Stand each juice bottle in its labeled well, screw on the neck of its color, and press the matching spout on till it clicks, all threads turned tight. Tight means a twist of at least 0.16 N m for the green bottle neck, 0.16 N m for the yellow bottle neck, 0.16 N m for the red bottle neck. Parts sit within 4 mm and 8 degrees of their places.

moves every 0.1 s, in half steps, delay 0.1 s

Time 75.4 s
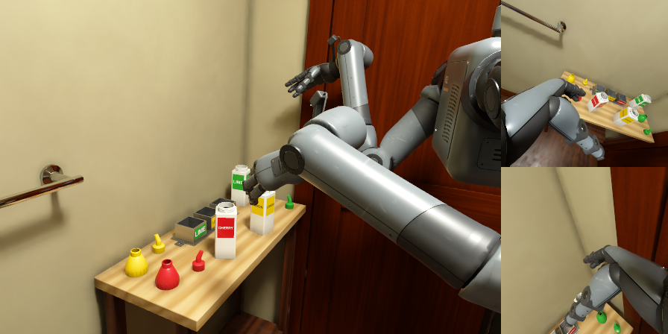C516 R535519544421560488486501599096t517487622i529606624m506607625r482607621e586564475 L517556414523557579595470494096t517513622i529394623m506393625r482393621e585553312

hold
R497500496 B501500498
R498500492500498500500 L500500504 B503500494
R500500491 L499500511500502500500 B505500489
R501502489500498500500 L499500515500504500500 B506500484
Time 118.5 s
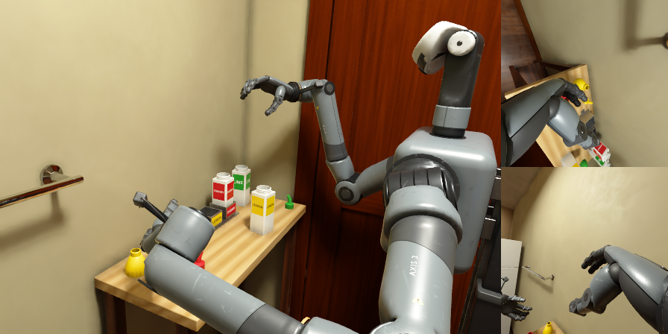C516 R507525505449553433426432503068t517504624i527589625m506589625r484589621e586597520 L456584419488493599546411499070t517496624i527411625m506410625r484409621e545582322

R561428451503480529500 L513496518515494467500
R564430453503480529500 L513496518515494467500
R566432454503480529500e489484508 L512496520515492467500
R569436453503480529500e497480519 L512496520515492467500
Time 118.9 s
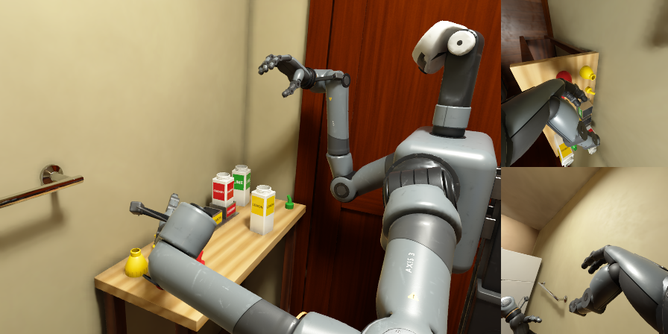C516 R520509494448544426444418491068t517504624i527589625m506589625r484589621e581594518 L459583423481486597522403490070t517496624i527411625m506410625r484409621e544581322

R571438457503480527500 L512496520515494467500
R569442460503482524500 L512494520517494468500
R560450465502484522500 L510494519517492468500
R548460471500488516500 L510496519515492467500
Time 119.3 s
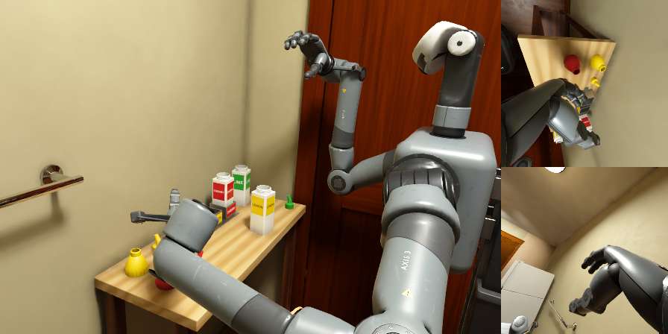C516 R535495484451536421463409481068t517504624i527589625m506589625r484589621e579589520 L461582427471481594498402479070t517496624i527411625m506410625r484409621e542580322

R534472480500492512500 L512494520515492467500
R518486492 L511496522515492467500
R505496498499498502500 L511496522515492467500
L511494522515492467500
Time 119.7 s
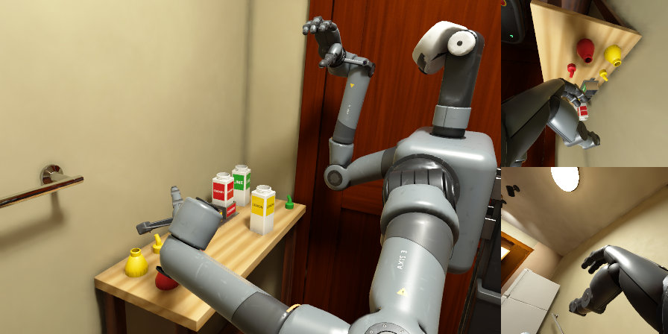C516 R542489479453533418473406478068t517504624i527589625m506589625r484589621e576586520 L463581431460479589476409468070t517496624i527411625m506410625r484409621e541580323

L511494522515492467500
R500500500 L511494522515492467500
L511494522515492467500
L511494522515492469500
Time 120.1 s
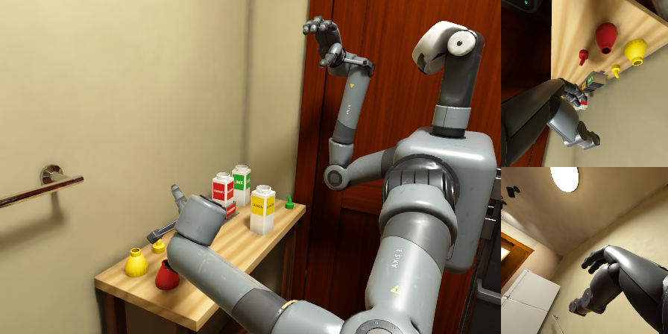C516 R542489479453532418473406478068t517504624i527589625m506589625r484589621e576586520 L465580436449481584456422456070t517496624i527411625m506410625r484409621e539580323

L511496522514492466500
L511494522514490466500
L512494525514490466500
L512496525515492467500
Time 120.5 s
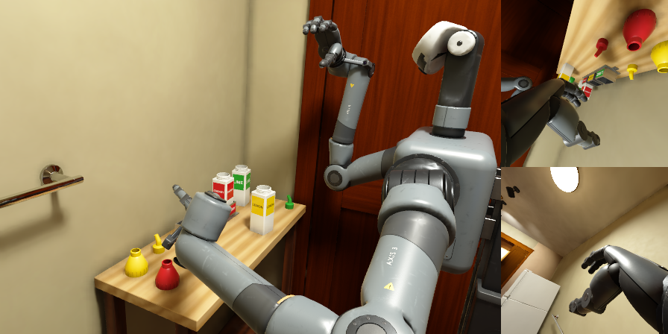C516 R542489479453532418473406479068t517504624i527589625m506589625r484589621e576586520 L467579441439487578442440445070t517496624i527411625m506410625r484409621e538579324

L512496525515492469500
L512496525513492468500
L511496522512492470500
L508496514509494480500
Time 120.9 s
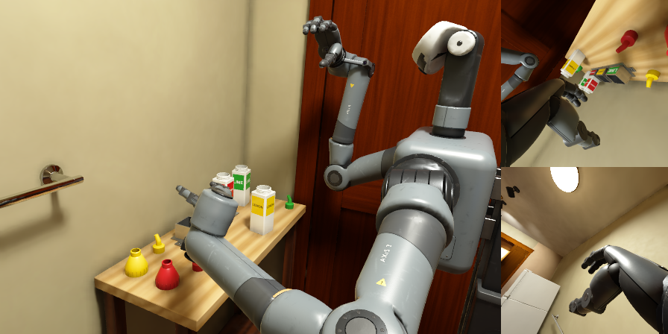C516 R542489479453532418473406479068t517504624i527589625m506589625r484589621e576586520 L469579446432496573434462436070t517496624i527411625m506410625r484409621e535578325

hold
L500500500
hold
L499500502499500497500
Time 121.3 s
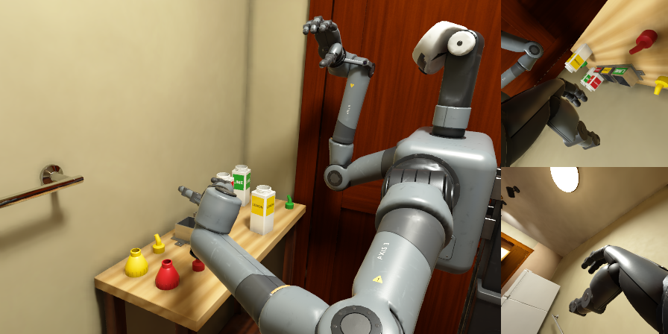C516 R542489479453532418473406479068t517504624i527589625m506589625r484589621e576586520 L470578448430500571432470433070t517496624i527411625m506410625r484409621e534578325

L505498512503498486500
L511496522510494474500
L512496527511492467500
L512496527512492466500
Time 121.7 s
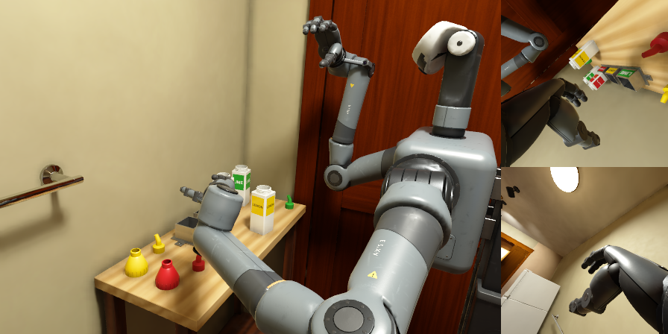C516 R542489479453532418473406479068t517504624i527589625m506589625r484589621e576586520 L472578451428507569431483430070t517496624i527411625m506410625r484409621e533577326

L511496526512492466500
L508496527510492465500
L508496527510492465500
L506496526509492466500
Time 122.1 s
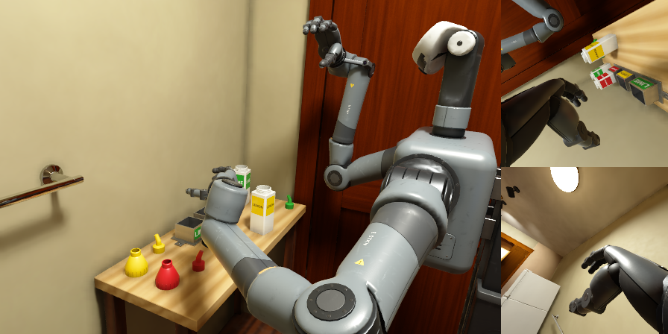C516 R542489479453532418473406479068t517504624i527589625m506589625r484589621e576586520 L474578456427522565434506425070t517496624i527411625m506410625r484409621e528573328

L504496525509492466500
L504496523508492465500
L504496523508492464500
L501494523510490465500
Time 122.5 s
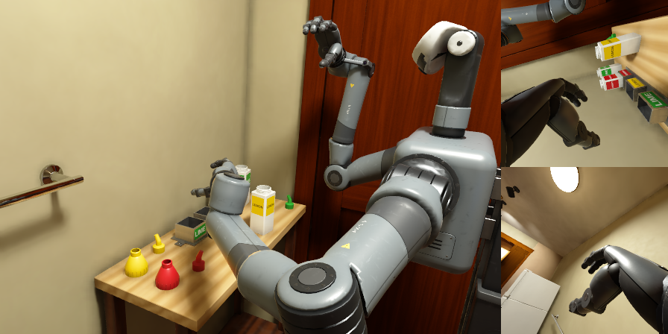C516 R542489479453532418473406479068t517504624i527589625m506589625r484589621e576586520 L475578461431537562444527422070t517496624i527411625m506410625r484409621e523568330

L501494523509490466500
L500494521508492465500
L498494520508492465500
L498494520508490465500
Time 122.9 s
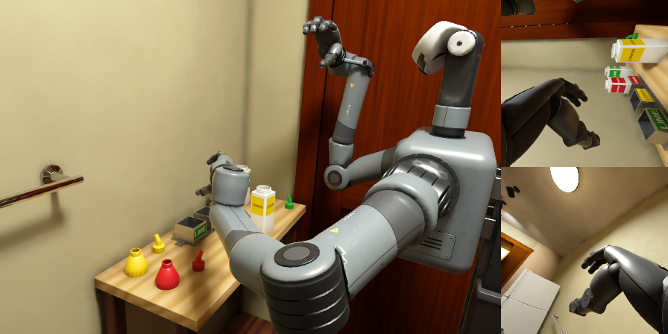C516 R542489479453532418473406479068t517504624i527589625m506589625r484589621e576586520 L475577466439551560460545420070t517496624i527411625m506410625r484409621e518564334

L501494519508490465500
L503492520508492465500
L503492520508492465500
L503492520508490465500
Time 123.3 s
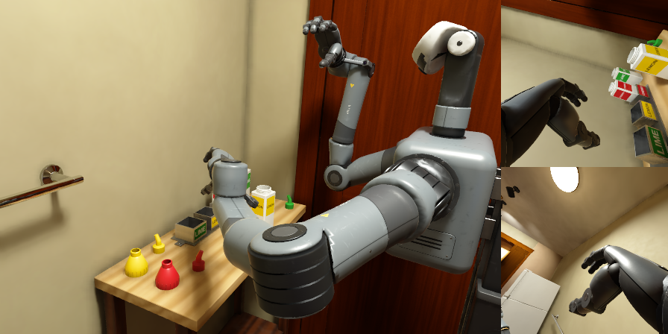C516 R542489479453532418473406479068t517504624i527589625m506589625r484589621e576586520 L476576471452565559482559421070t517496624i527411625m506410625r484409621e513558338

L505492521508490465500
L506492522506490464500
L506492522506492464500
L507492520506492464500
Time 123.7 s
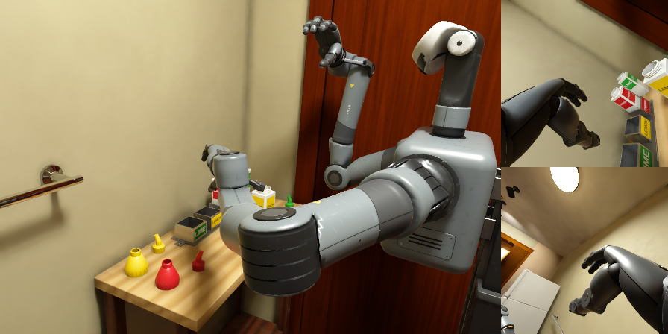C516 R542489479453532418473406479068t517504624i527589625m506589625r484589621e576586520 L477575475464573559502563423070t517496624i527411625m506410625r484409621e511555341

L510492519506490464500
L512492520505490466500
L514492521503490465500
L515494522504490463500
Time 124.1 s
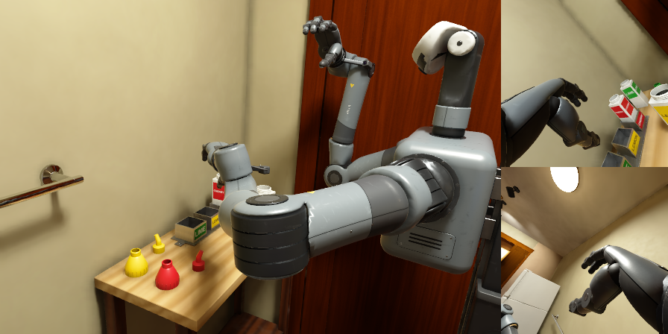C516 R542489479453532418473406479068t517504624i527589625m506589625r484589621e576586520 L480574479480578559525562426070t517496624i527411625m506410625r484409621e508552344

L516494520503490465500e487486516
L518494521501490464500e488482518
L521494520501492464500
L523496520501492464500
